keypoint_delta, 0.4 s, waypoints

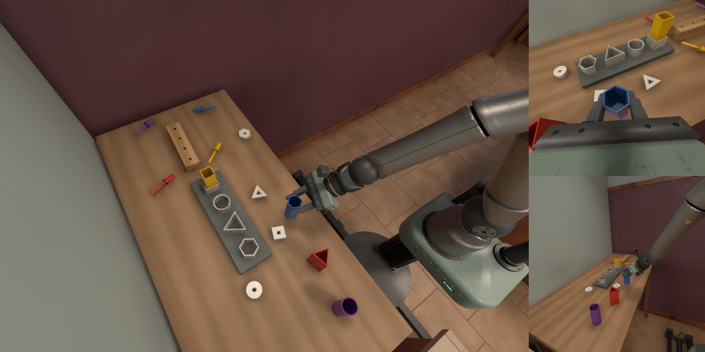R 126 687 313, -74 65 -16, -21 0 98, 38. Base. Camera 788, 5 86 51, 100 -6 0

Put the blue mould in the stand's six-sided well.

R390455387487500533505499520
